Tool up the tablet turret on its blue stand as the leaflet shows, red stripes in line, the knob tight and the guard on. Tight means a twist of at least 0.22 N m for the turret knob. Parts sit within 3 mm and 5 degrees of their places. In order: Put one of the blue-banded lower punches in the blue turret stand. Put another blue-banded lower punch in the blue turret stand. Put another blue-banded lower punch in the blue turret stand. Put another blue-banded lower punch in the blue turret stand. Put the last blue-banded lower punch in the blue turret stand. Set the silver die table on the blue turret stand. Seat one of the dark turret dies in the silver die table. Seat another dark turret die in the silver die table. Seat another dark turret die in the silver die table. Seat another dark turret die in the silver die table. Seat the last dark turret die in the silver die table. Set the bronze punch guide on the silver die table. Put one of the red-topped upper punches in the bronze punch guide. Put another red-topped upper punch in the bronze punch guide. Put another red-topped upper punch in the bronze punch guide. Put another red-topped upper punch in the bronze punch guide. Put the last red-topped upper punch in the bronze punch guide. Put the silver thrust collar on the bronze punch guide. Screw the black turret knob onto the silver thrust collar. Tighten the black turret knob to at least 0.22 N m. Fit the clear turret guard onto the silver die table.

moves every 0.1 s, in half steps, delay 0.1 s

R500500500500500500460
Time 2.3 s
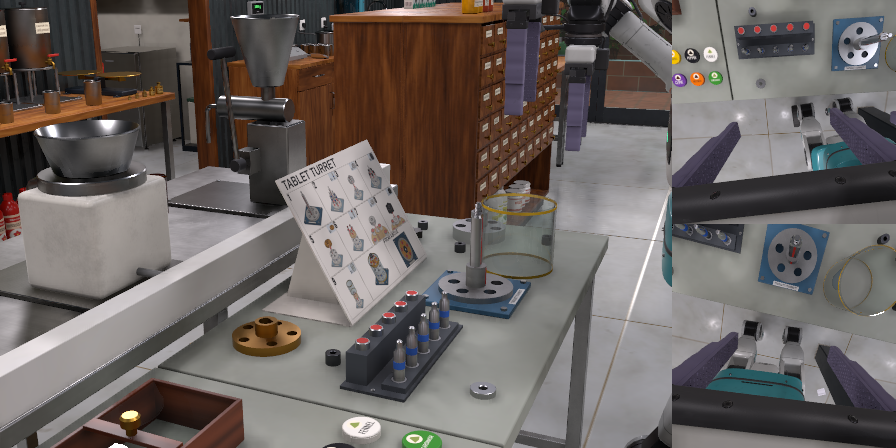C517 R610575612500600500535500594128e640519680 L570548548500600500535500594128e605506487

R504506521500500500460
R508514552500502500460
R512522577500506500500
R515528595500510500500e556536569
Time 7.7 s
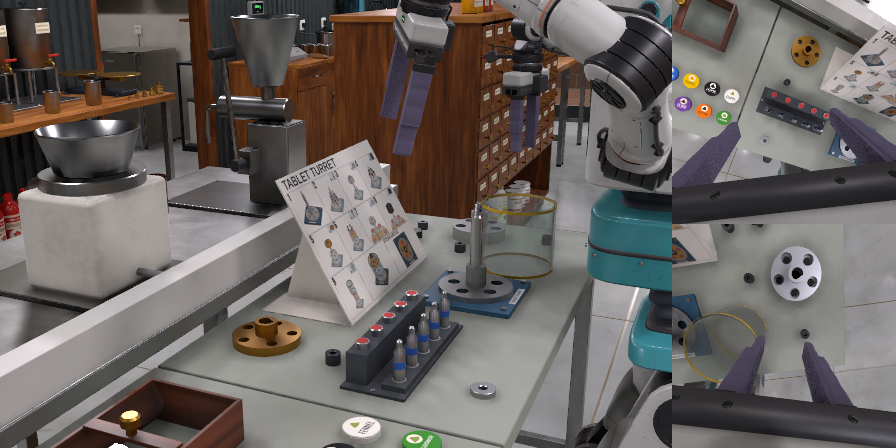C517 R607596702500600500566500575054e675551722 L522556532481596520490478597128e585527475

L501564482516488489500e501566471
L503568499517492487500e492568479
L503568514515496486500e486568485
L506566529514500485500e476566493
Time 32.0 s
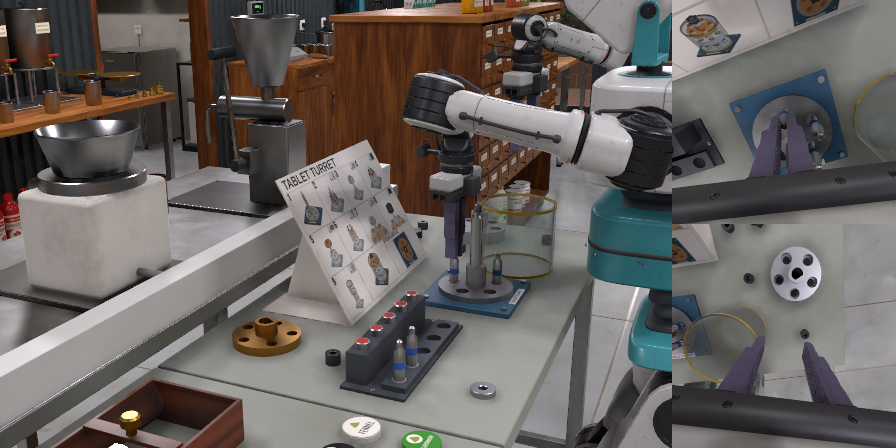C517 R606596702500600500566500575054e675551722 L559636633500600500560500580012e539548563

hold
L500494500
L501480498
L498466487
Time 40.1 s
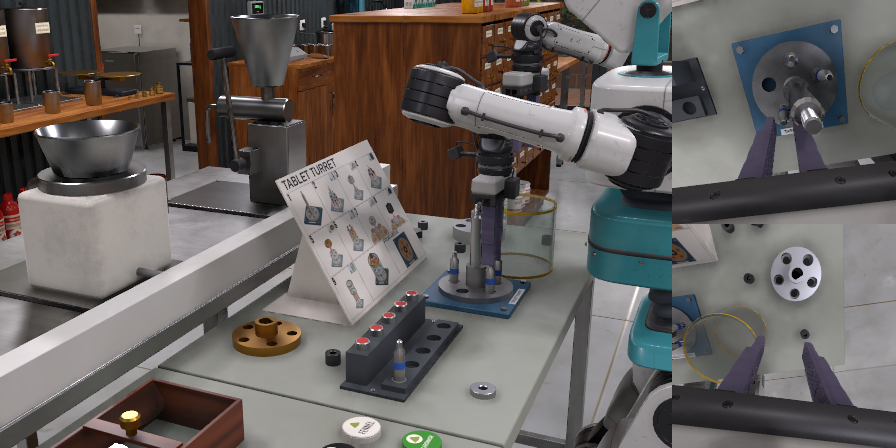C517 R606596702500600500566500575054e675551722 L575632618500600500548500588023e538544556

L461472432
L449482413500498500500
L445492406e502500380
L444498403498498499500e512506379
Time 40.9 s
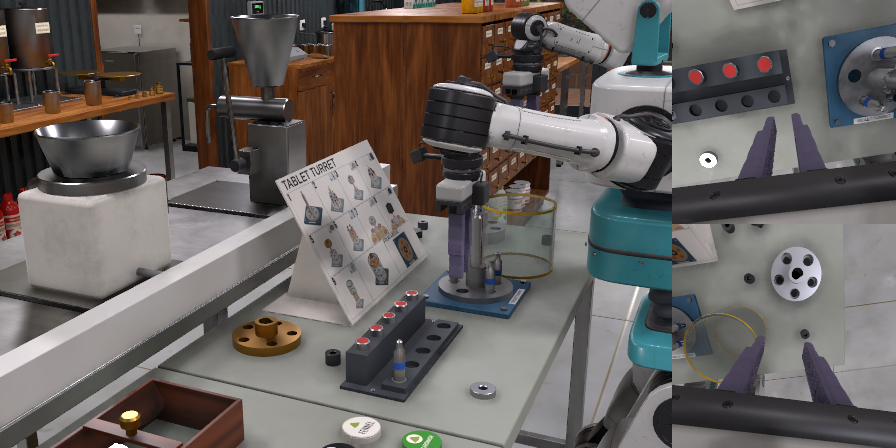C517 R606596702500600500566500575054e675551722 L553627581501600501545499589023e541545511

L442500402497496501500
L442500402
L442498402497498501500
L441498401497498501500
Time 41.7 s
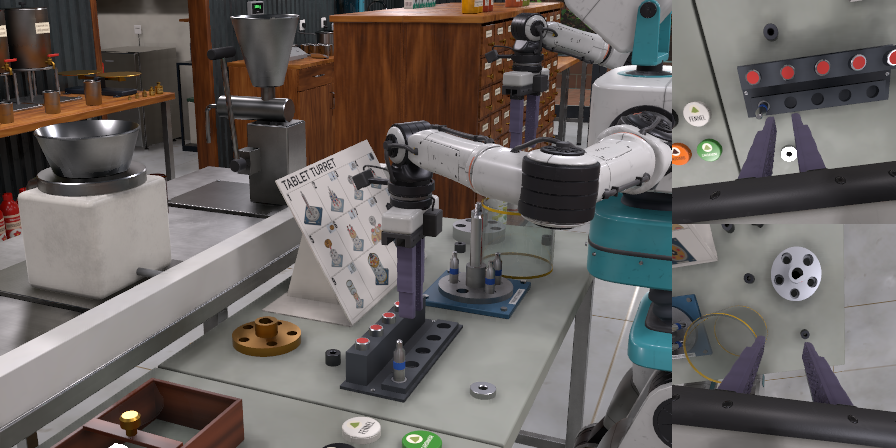C517 R606596702500600500566500575054e675551722 L528627539501600500542499591023e566560476

L479540469
L491544488
L498536496
L500518500
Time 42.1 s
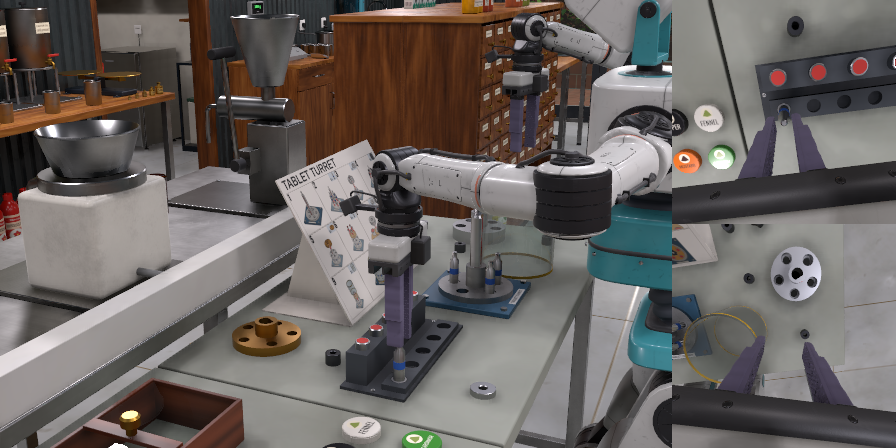C517 R606596702500600500566500575054e675550722 L524636533501600500542500591023e569562473

hold
hold
L500500500500500500477
hold
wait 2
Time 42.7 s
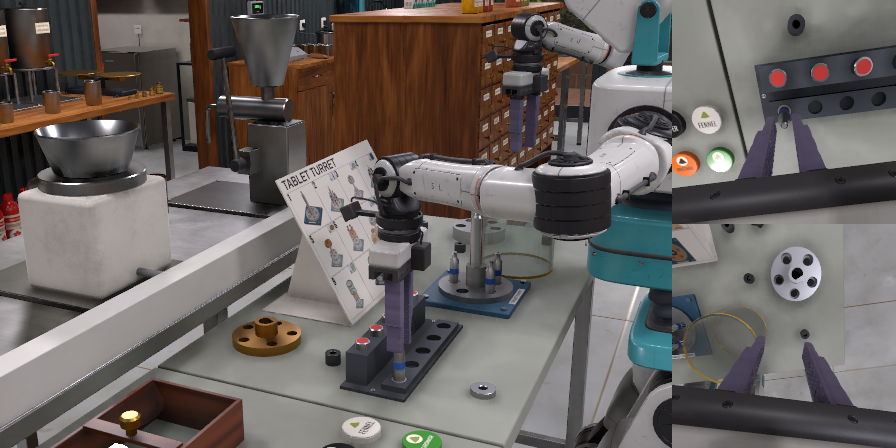C517 R606596702500600500566500575054e675550722 L524637533501600499542500591023e569563473

hold
hold
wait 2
L500480500
L501460505
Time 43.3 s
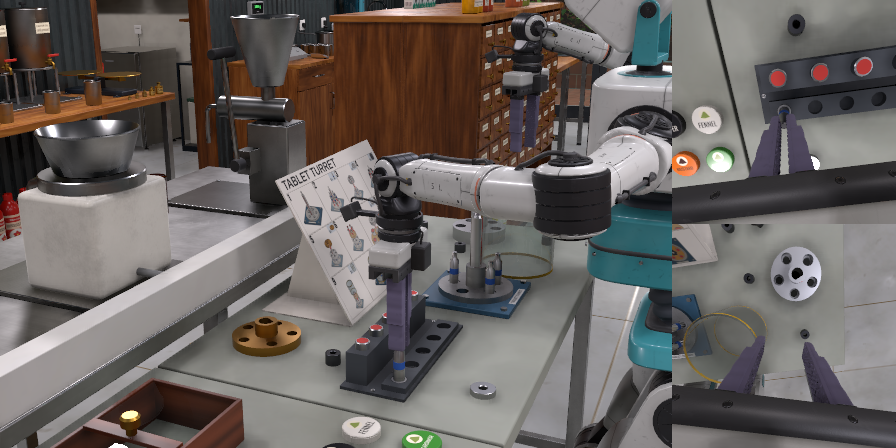C517 R606596702500600500566500575054e675550722 L524637533501600499542500591009e569563473

L510456527502498501500
L521464550
L530478574499494502500e459472533
L537492590498490499500e445462544
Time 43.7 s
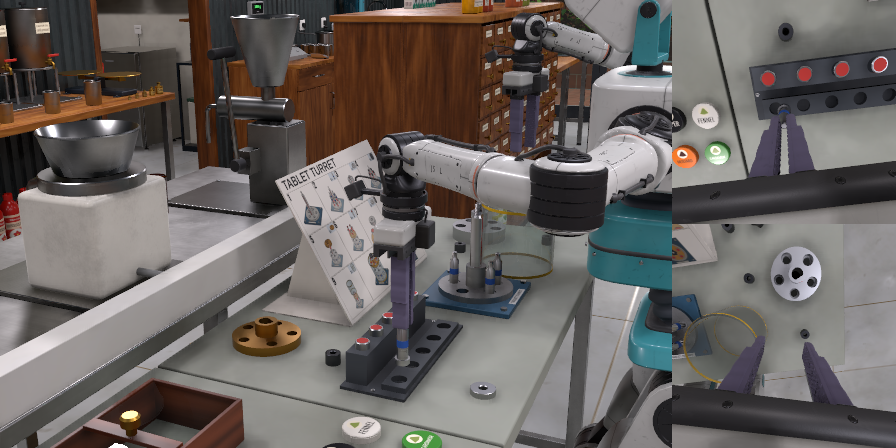C517 R606596701500600500566500575054e675550722 L527629538500600500541500591009e567561475

L540500597500488500500e441464555
L542504598503488499500e443470559
L543504596503488499500e443470571
L540502597501486498500e444470578
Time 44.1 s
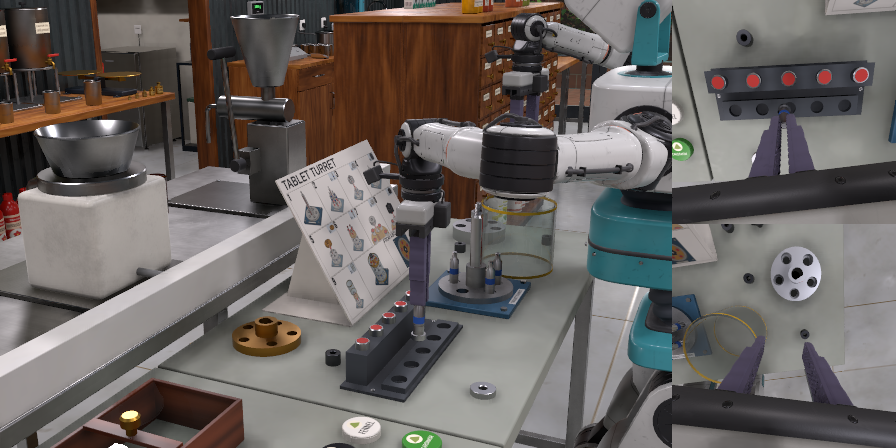C517 R606596702500600500566500575054e675550722 L535628559500600499533501594009e554553487

L540502597501486498500e447474587
L539502598503486499500e453478593
L542504598502486501500e459480599
L542504598502486501500e466484603
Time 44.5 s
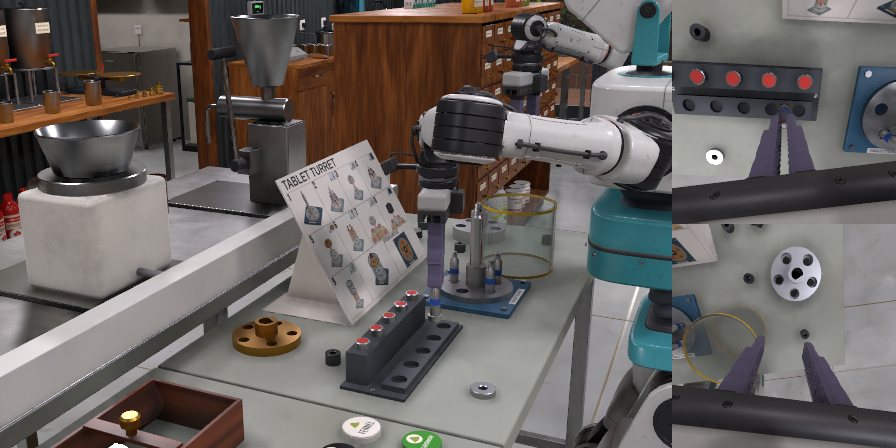C517 R606596702500600500566500575054e675550722 L544629579500600499523501597009e542547507

L542502598503488499500e475488604
L539502598503488499500e483492606
L539502598503488499500e490496606
L539504594503490499500e497500601
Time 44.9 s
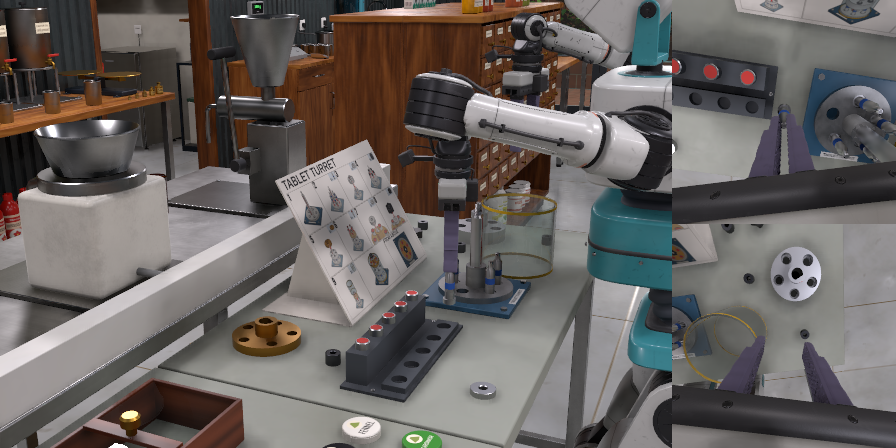C517 R606596702500600500566500575054e675550722 L553630601500600499513501599009e536544531

L533502581502494501500e504500586
L526502562e506502567
L514500534e504500535
L505498510
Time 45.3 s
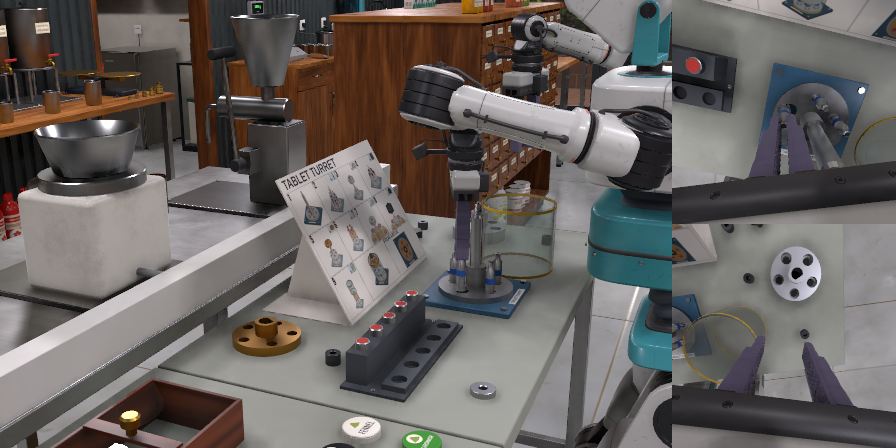C517 R606596702500600500566500575054e675551722 L561631618500600499508501600009e537544550

L500498500
hold
hold
hold
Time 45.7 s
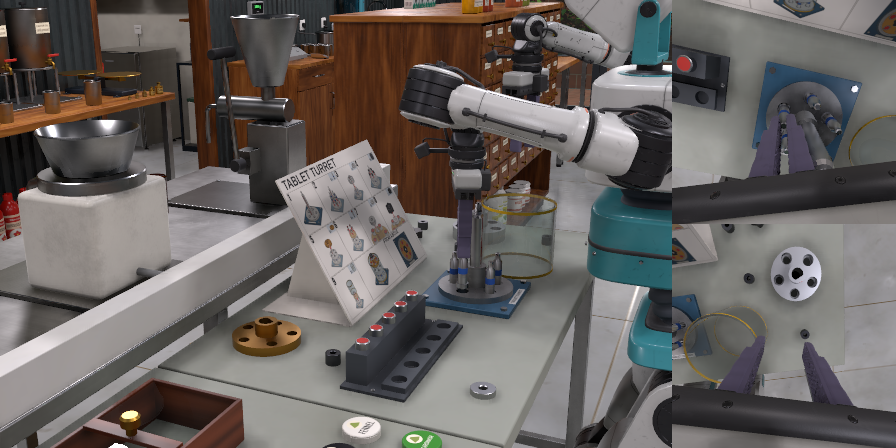C517 R606596702500600500566500575054e675550722 L562631620500600500508500600009e537544552

L498510499
L498522499501500498500
L500526500
L500522500
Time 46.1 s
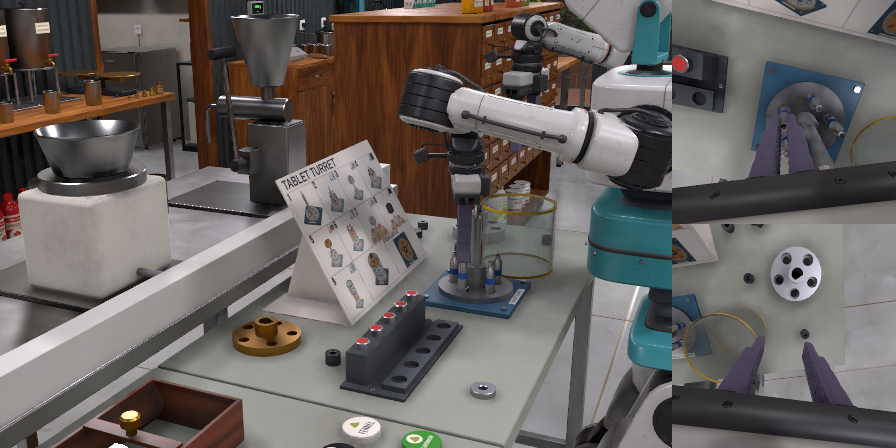C517 R606596702500600500566500575054e675550722 L561634619501600500508500600009e537545551

L500514500
hold
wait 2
L500500500
hold
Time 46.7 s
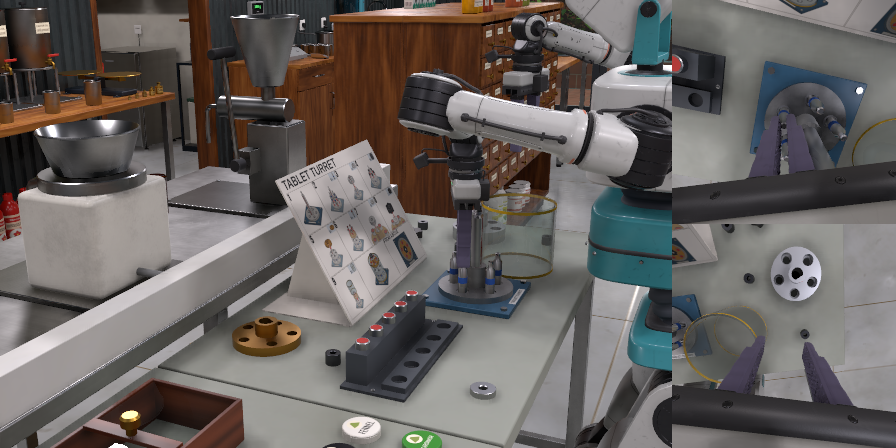C517 R606596702500600500566500575054e675550722 L561636620500600500508500600009e537547552

hold
hold
L500500500500500500514
hold
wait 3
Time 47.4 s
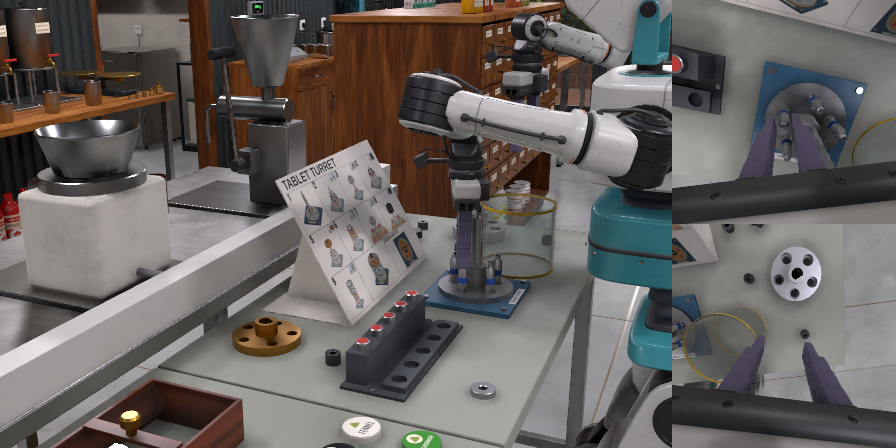C517 R606596702500600500566500575054e675550722 L562636620500600500508500600023e537547552

hold
R495508504 L500494500
R485528517500498500500 L498478499
R475548529500494500500 L494460487
R466562540499488502500 L484446460
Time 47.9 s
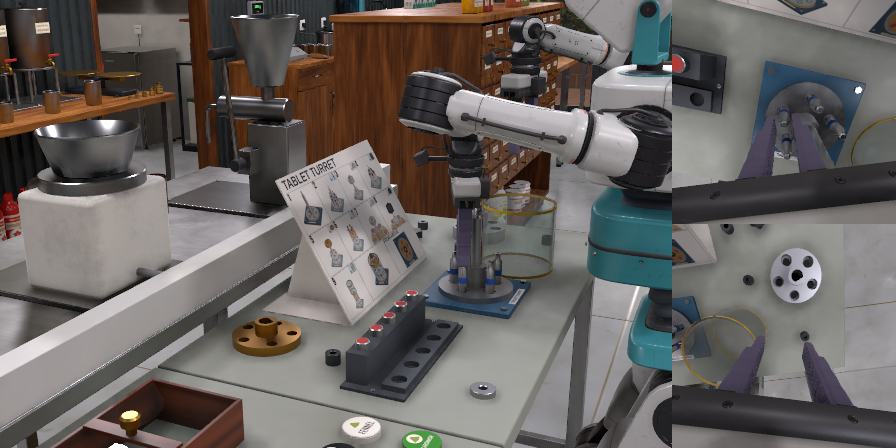C517 R605598703500600500566500575054e674551722 L561633619500600500508500600023e537546551

R461568544499484502500 L472440434500502500500
R460570546502482501500 L465446418498504499500
R459572545502482501500 L460452411498506499500e511484397
R459574548502484501500 L461454406498506499500e518488392
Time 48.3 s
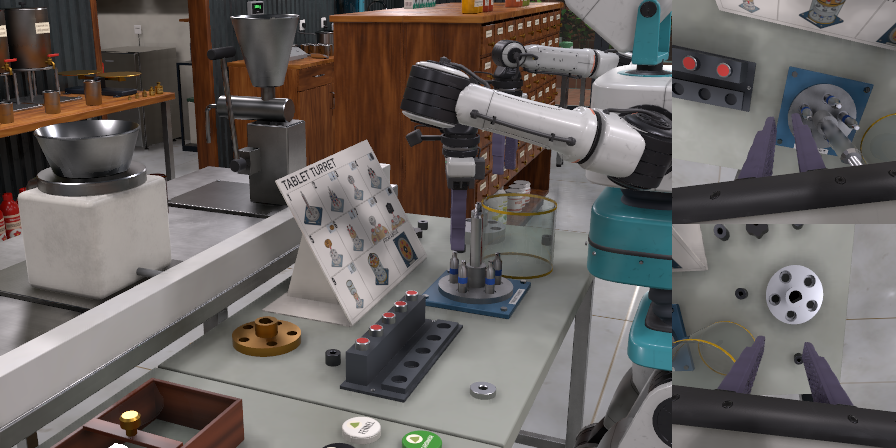C517 R597613712501600499557500582054e671554723 L556621607500600500510500600023e537541535

R461568544502486501500 L460456403498506499500e526496394
R468556537501490503500 L459456405497506501500
R477538526 L459456405497506501500
R489518514 L459456405
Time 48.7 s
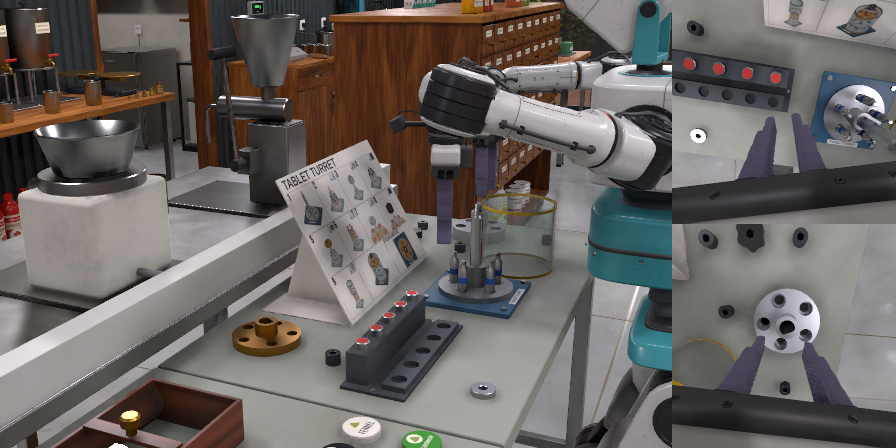C517 R589627722501600499548500588054e664558724 L547611587500600501514499599023e542540511

R496504502502500501500 L460456403498504499500
L459456405498506499500
L460458411497506501500
L467464424
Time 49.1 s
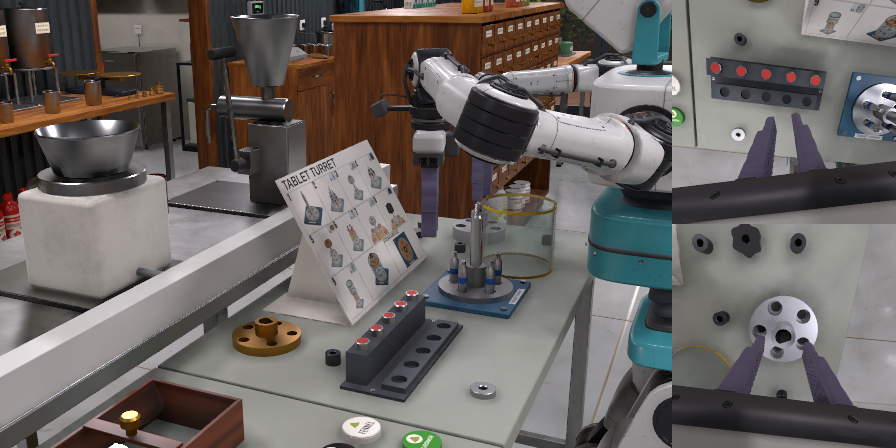C517 R588630723500600500548500588054e663558724 L538602566501600501518499598023e551545492

L476474443e525506471
L487486471
hold
hold
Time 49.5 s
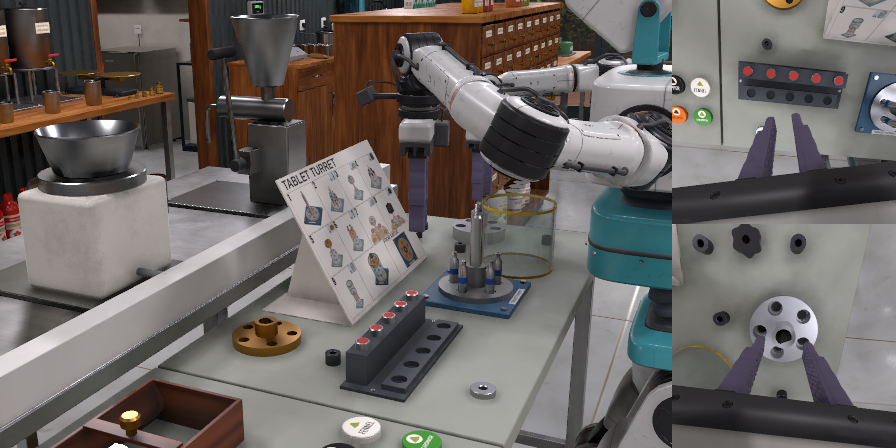C517 R588629723500600500548500588054e663558724 L533596554500600500519500598023e557547485

hold
R497524501
R493550500
R495564501e488512500
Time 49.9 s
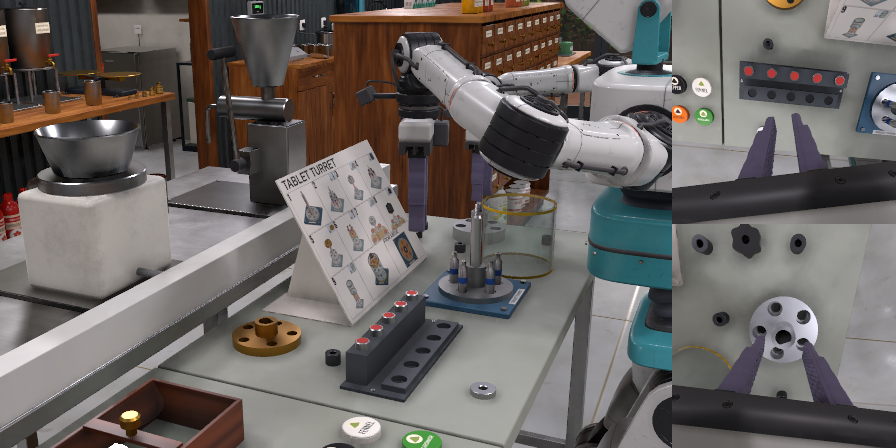C517 R588631723500600500548500588054e663559724 L533596554500600500519500598023e557547485

R497562501e493512500
R500548500e496510500
R500534500
R499516502
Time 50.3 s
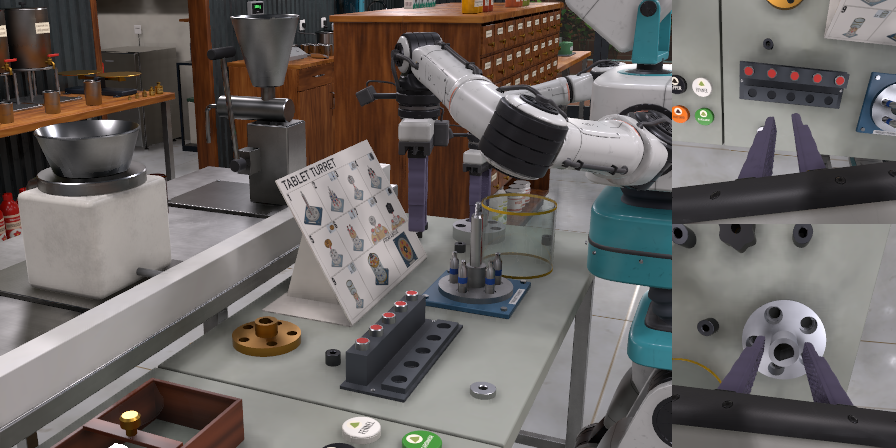C517 R587644723500600500548500588054e660561724 L533596554500600500519500598023e557547485

hold
hold
hold
R500500500500500500460
R500500500500500500460
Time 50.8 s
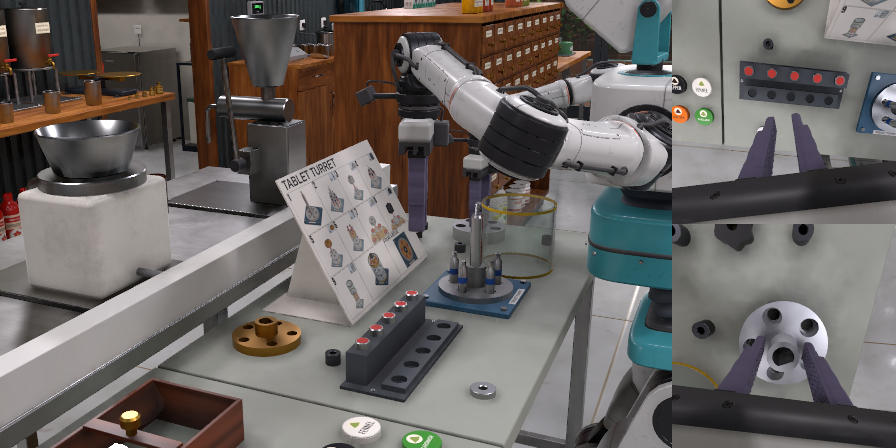C517 R587646724500600500548500588054e660562724 L533596554500600500519500598023e557547485

R500500500500500500460
R500500500500500500460
R500500500500500500490
R500500500500500500490
R500500500500500500490
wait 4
R501468498
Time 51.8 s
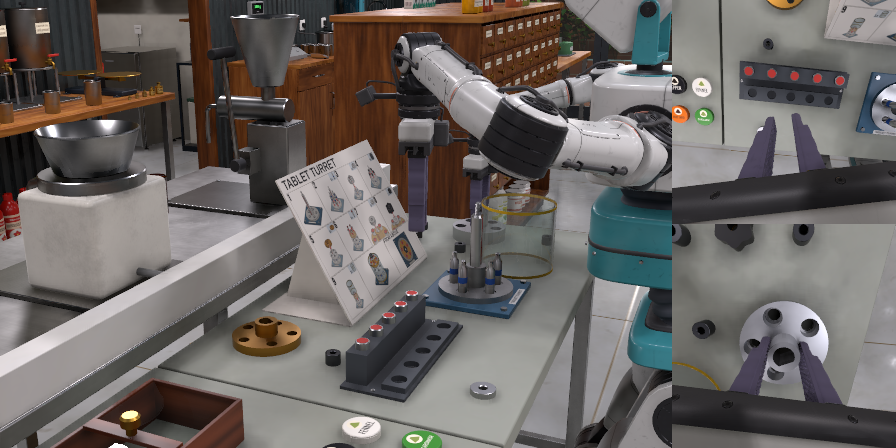C517 R587646724500600500548500588040e660562724 L533596554500600500519500598023e557547485

R501436498
R494404494502504501500
R494386487502506501500
R493384477500508500500
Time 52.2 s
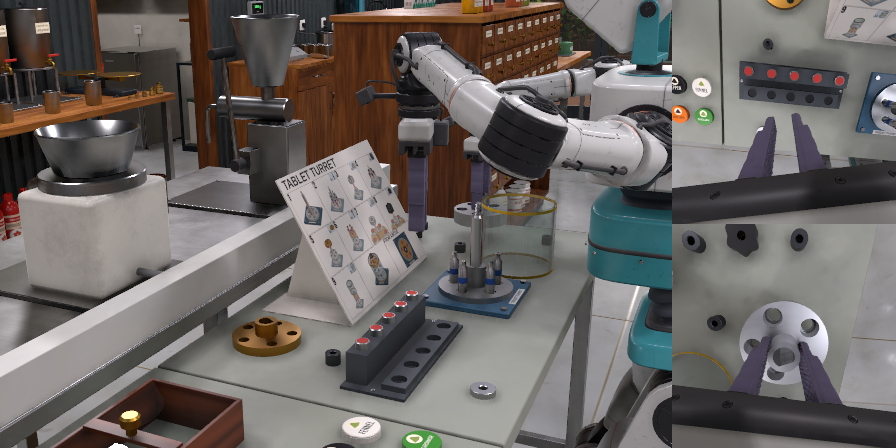C517 R587633723501600500550500587040e662559724 L533596554500600500519500598023e557547485

R494392468499510502500
R490404452499512502500e487464494
R487416436500512500500e476462493
R484438418500512500500e467470492
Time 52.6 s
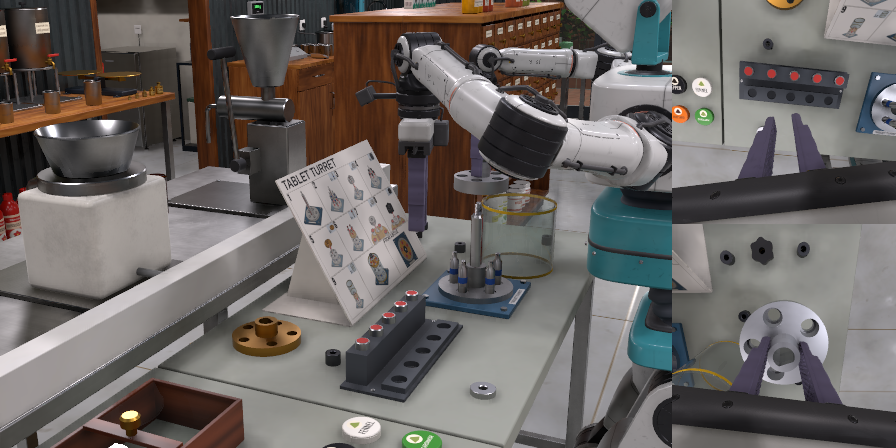C517 R585611714500600500557500582040e660552723 L533596554500600499519501598023e557547485

R483460404500512500500e463478492
R484472399500512500500e458476489
R482474398500512500500e453472485
R480474397500512500500e448472482
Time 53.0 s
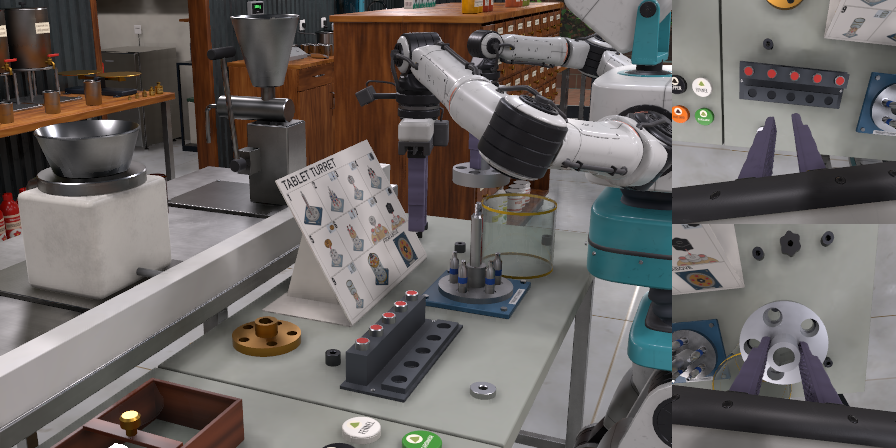C517 R582604694500600500564499577040e652547721 L533596554500600499519501598023e557547485

R480474397499512502500e445468476
R482474398499512502500
R482474398500512500500
R482474398498512499500
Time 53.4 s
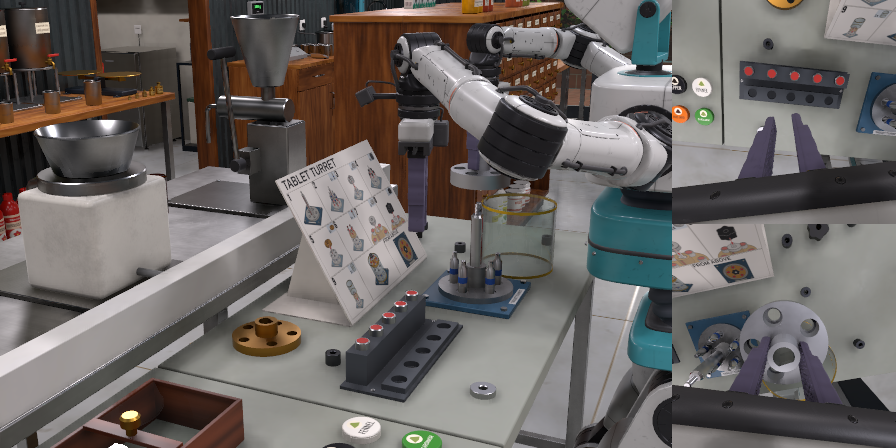C517 R577599671500600501571500570040e640540716 L533596554500600499519501598023e557547485

R482474398497512501500
R482474398499512502500e442464449
R482474398499512502500e442462442
R482476398500510500500e442468437
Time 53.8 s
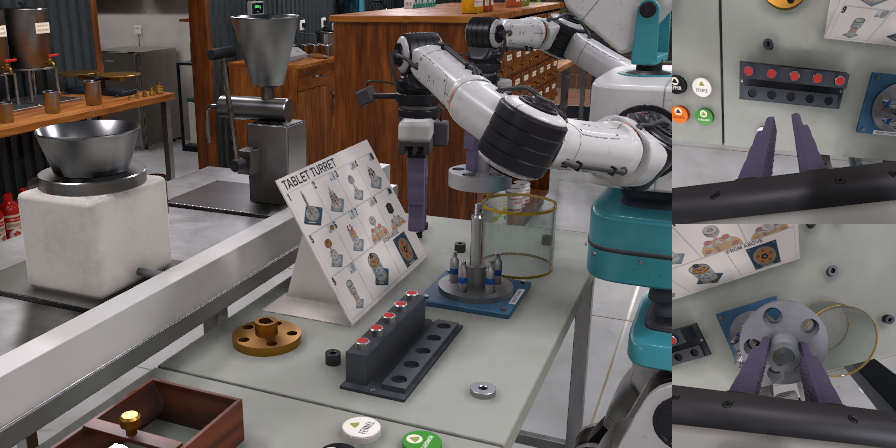C517 R573594649500600500577500563040e625533706 L533596554500600499519501598023e557547485

R482482403500506500500e446474435
R487498422e458486446
R492510444499502502500e470498465
R496508472e484502483
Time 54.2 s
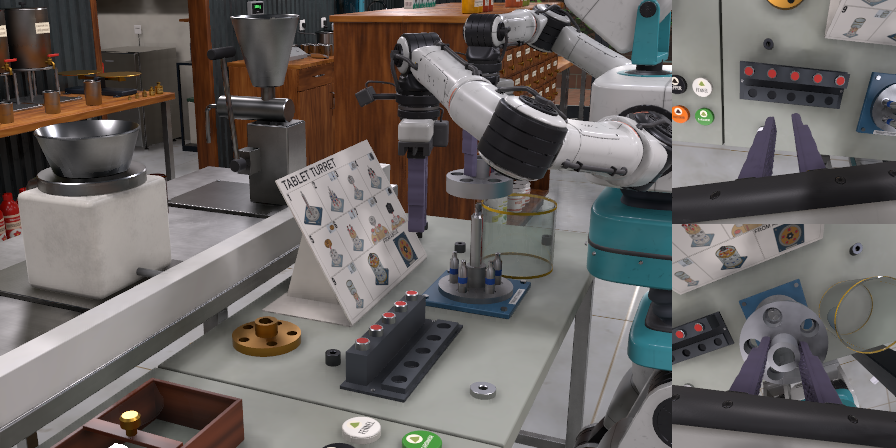C517 R570593630501600501580499560040e613528692 L533596554500600500519500598023e557547485

Re498500496 L500500500
hold
hold
hold
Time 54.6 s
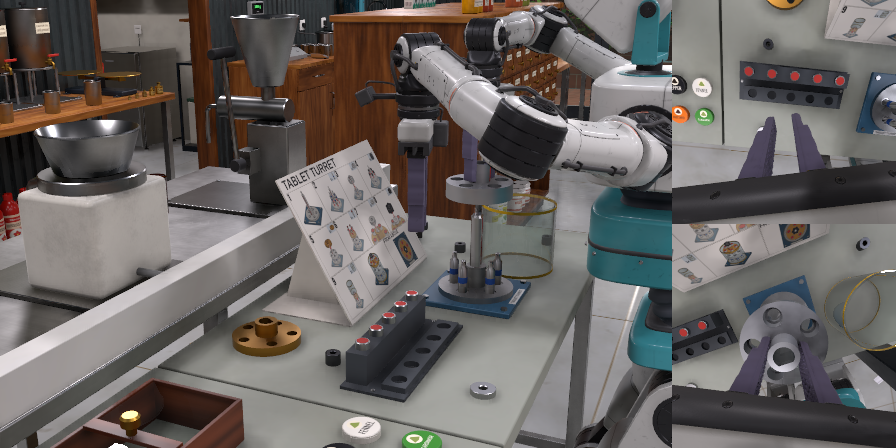C517 R569594628500600500580500559040e611529690 L533596554500600500519500598023e557547485

R500496500
R500502500
R500512500
R502520501
R500522500
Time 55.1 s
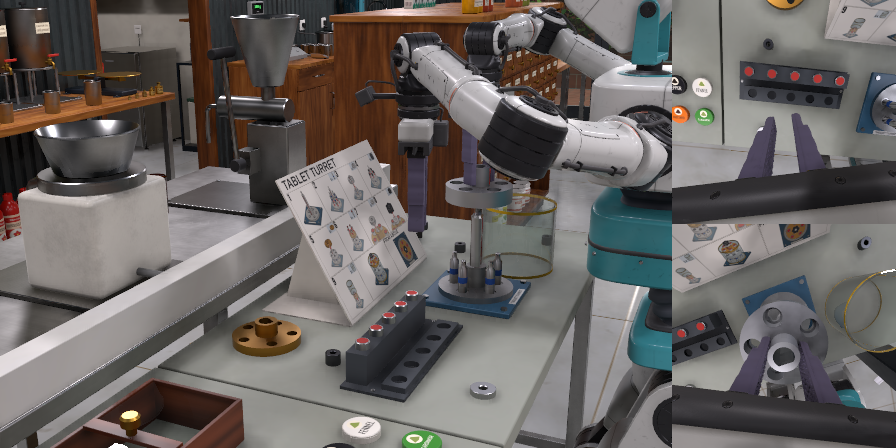C517 R569597628500600500580500559040e611529690 L533596554500600500519500598023e557547485

R500520500
R500522500
R500522500
R503520499
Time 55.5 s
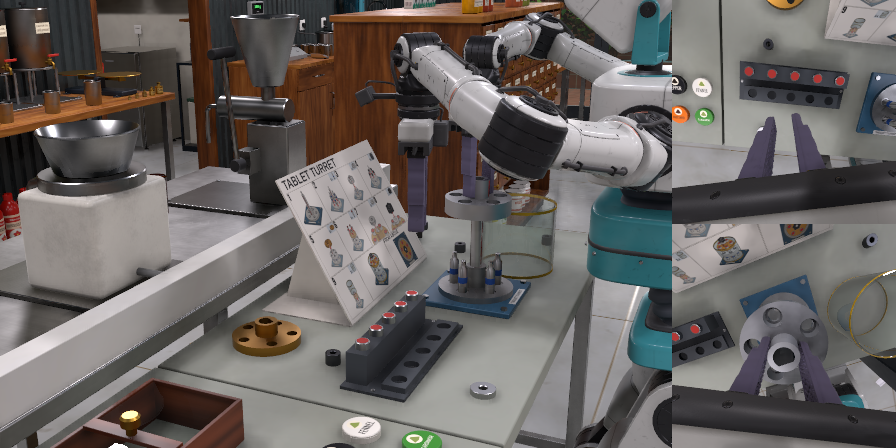C517 R569603628500600500580500559040e610532691 L533596554500600500519500598023e557547485

R503524499
R500534500e495512501
R500540500e495514501
R500542500e493518503
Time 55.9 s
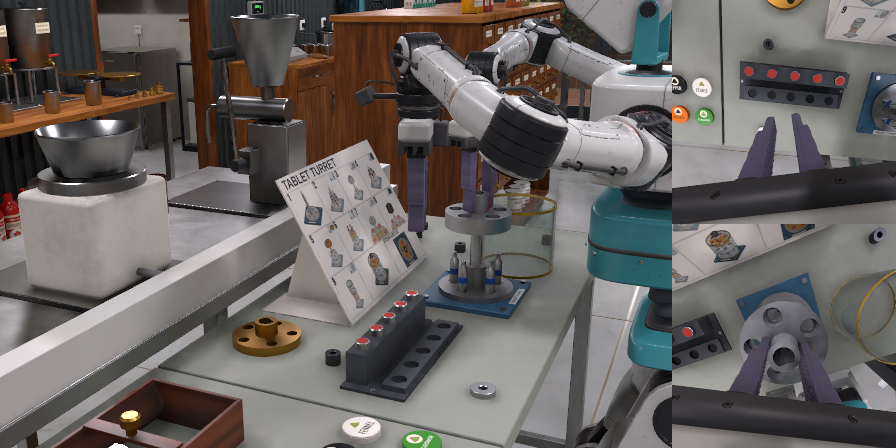C517 R569611628500600500580500559040e608535692 L533596554500600500519500598023e557547485

R500544500e492520502
R500544500e492522502
R500540500e493518500
R500528500e496512500
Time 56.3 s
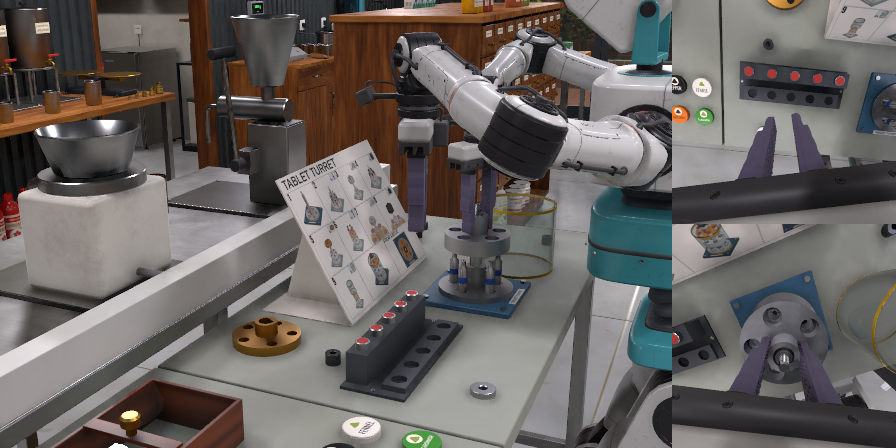C517 R569622628500600500580500559040e606540692 L533596554500600500519500598023e557547485

R500520500e496510500
R500518500e497508501
R500518500e497508501
R500518500e497510501
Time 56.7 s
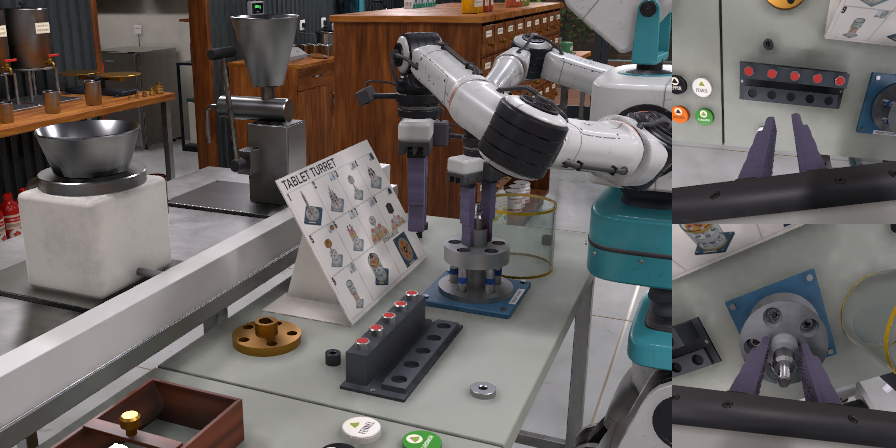C517 R569628628500600500580500559040e605543692 L533596554500600500519500598023e557547485

R500512500e499506502
hold
hold
R500494500
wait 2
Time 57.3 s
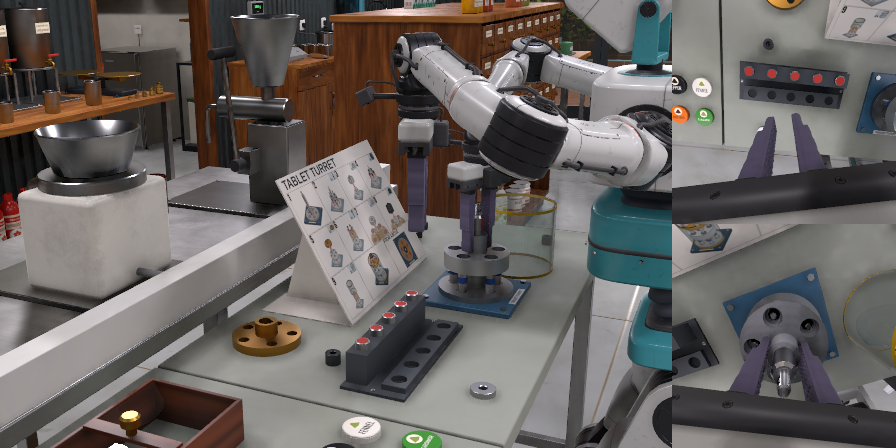C517 R569630628500600500580500559040e605545692 L533596554500600500519500598023e557547485

hold
R500500500500500500515
hold
hold
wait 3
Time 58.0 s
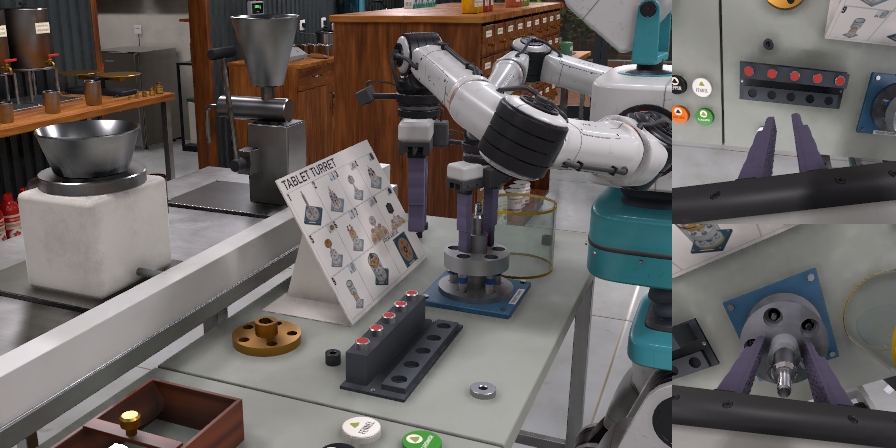C517 R569630628500600500580500559055e605545692 L533596554500600500519500598023e557547485

hold
R500488500
R500470500
R499454502
R499448506
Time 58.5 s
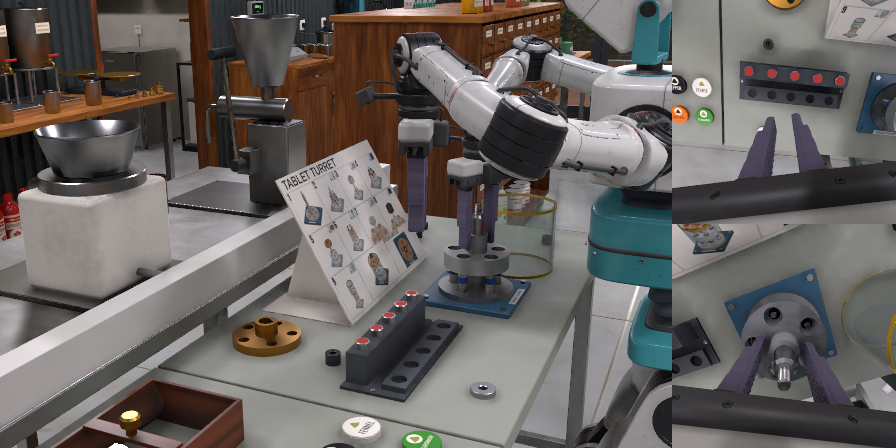C517 R569627628500600500580500559055e605543692 L533596554500600500519500598023e557547485

R489462526500496500500
R474486554500494500500
R470512577498490499500
R475528592500484500500
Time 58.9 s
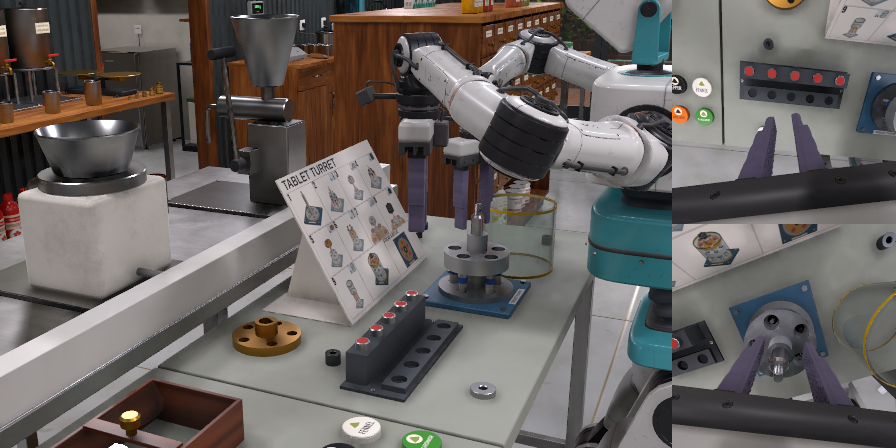C517 R566619634500600500579500561055e609541695 L533596554500600500519500598023e557547485

R488534598500480500500
R501536599502478501500e547520547
R510536599502478501500e552516545
R515534598500478500500
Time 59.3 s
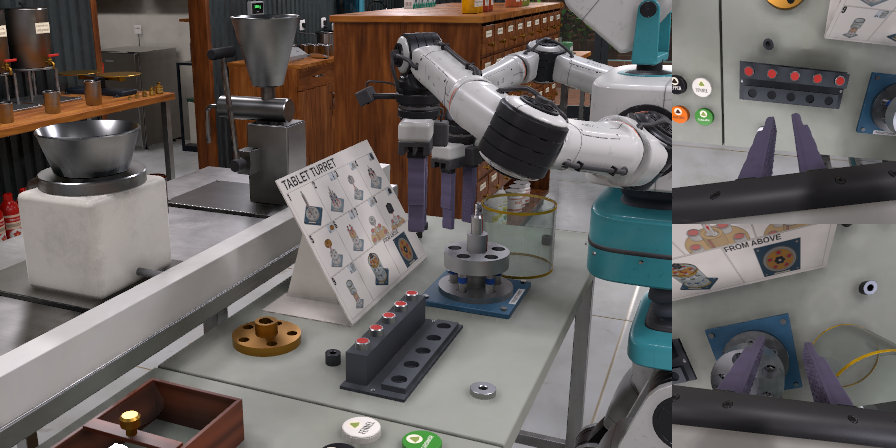C517 R564626655500600499570500572055e618547706 L533596554500600500519500598023e557547485

R518536597500478500500
R518536597502478501500
R520536598503480499500
R518534597503482499500
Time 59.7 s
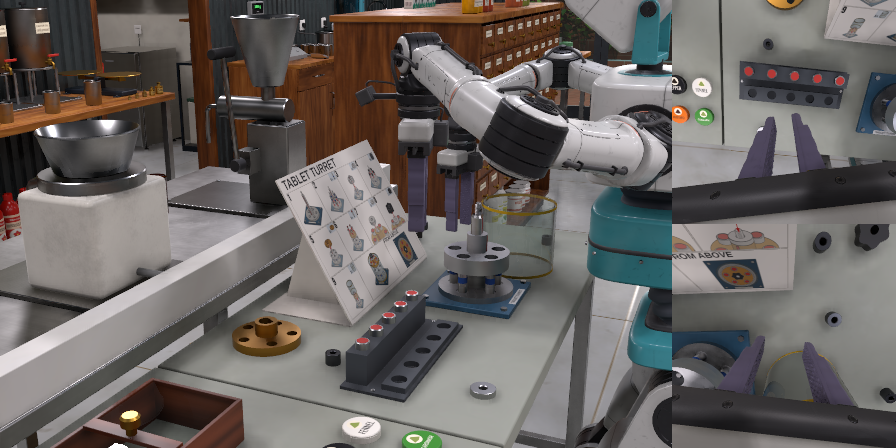C517 R568634676500600499556501583055e631552715 L533596554500600500519500598023e557547485

R517530585500486500500
R514524569
R509516543502498501500
hold
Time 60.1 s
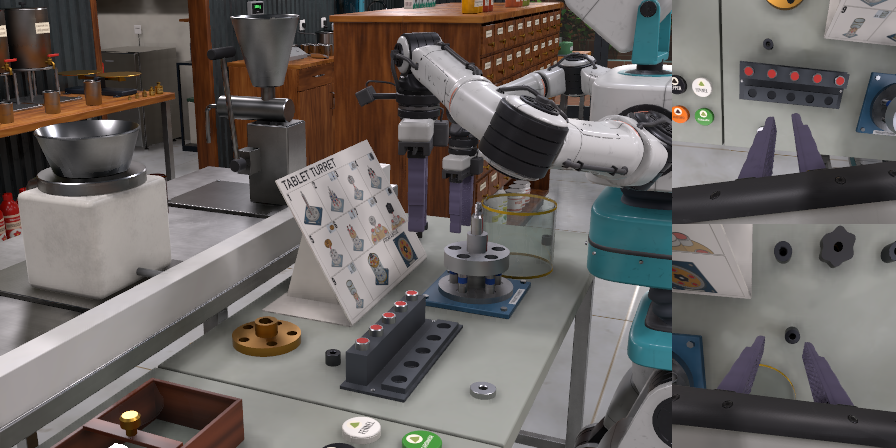C517 R571641695500600499548501588055e641557720 L533596554500600500519500598023e557547485

hold
hold
R499524497501500498480e492502498
R499548497e486512496
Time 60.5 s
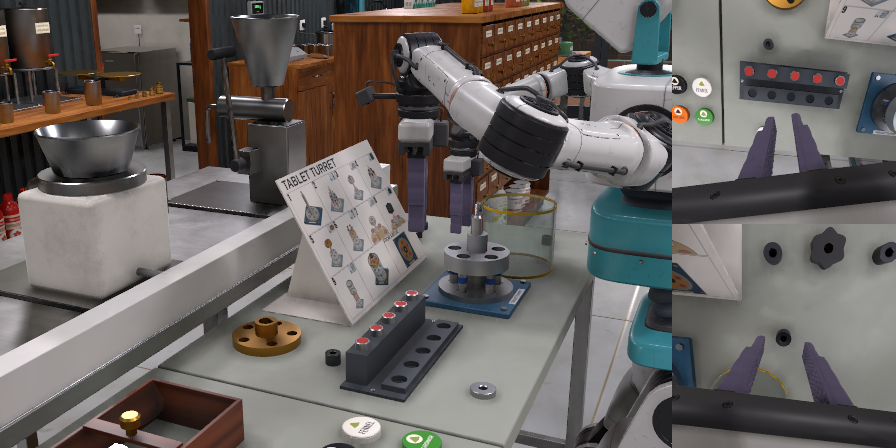C517 R572641697500600500548500588055e642557720 L533596554500600500519500598023e557547485

R499548497e488518497
R500534500e492510498
R500518500e500504500
R500504500
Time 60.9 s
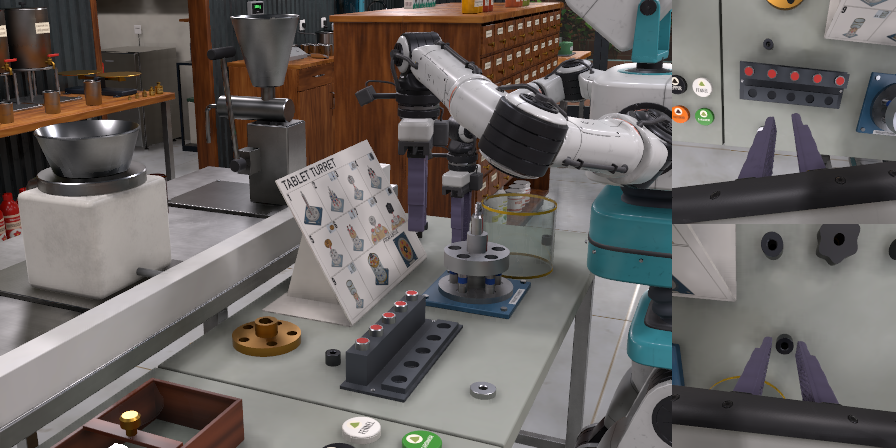C517 R572651696501600500548500588035e639560719 L533596554500600500519500598023e557547485

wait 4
R500500500500500500466
hold
hold
hold
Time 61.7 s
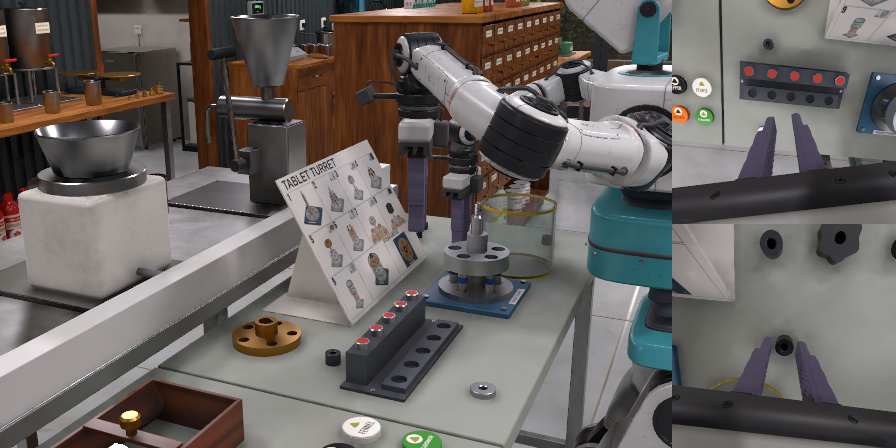C517 R572651696500600500548500588035e639560720 L533596554500600500519500598023e557547485

hold
hold
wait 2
R498468492
R496436479
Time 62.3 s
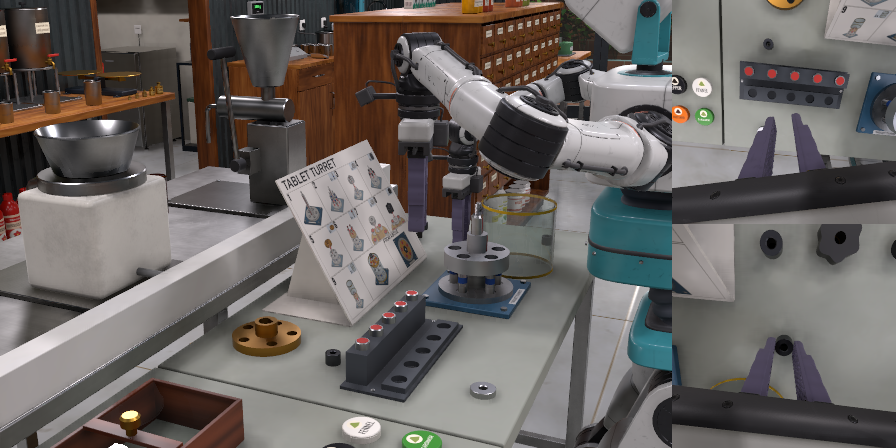C517 R572651696500600500548500588025e639560720 L533596554500600500519500598023e557547485

R492420455
R488422432
R485430416
R484436411
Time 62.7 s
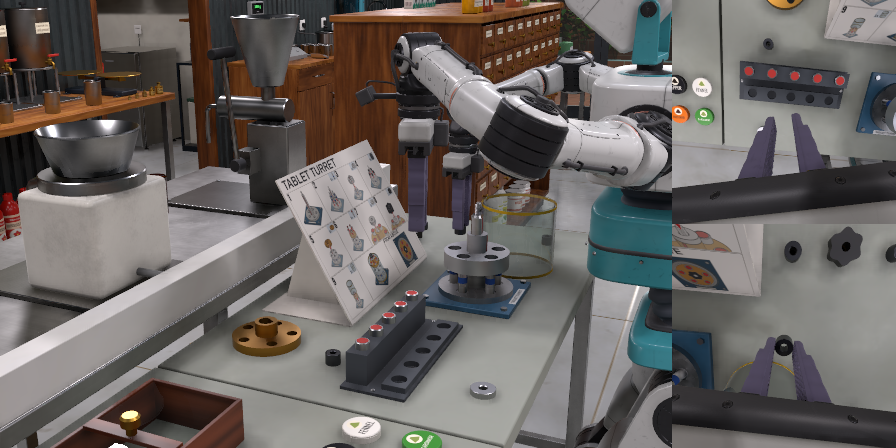C517 R570636687500600500548500588025e637554718 L533596554500600500519500598023e557547485

R483438408e451462468
R486440407e450458463
R490440408
R498440407
